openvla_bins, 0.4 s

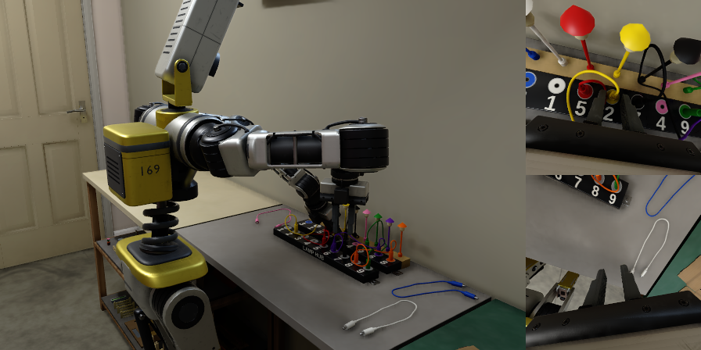R 200 133 1182, 1 96 26, 93 9 -35, 25. L 238 181 1579, 48 70 53, 56 22 -80, 25. Base. Camera 643, -1 -96 -27

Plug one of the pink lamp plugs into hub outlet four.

128 128 128 128 128 128 57 125 119 123 126 126 131 58 128 128 128
